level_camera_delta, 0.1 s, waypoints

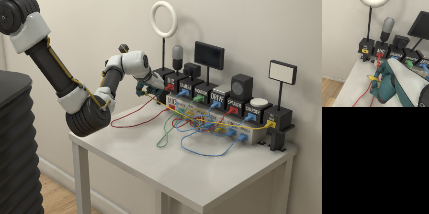R -49 708 1692, -25 91 34, 81 0 59, 0, tips 18 34 107, 19 54 109, 7 45 62, -10 43 56, -22 42 51. Base. Camera 809, 0 41 91, 100 -1 0

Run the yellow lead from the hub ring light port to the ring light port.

R496499509501510500499t502523485i505478482m500500501r500500500l501499501 B500500500
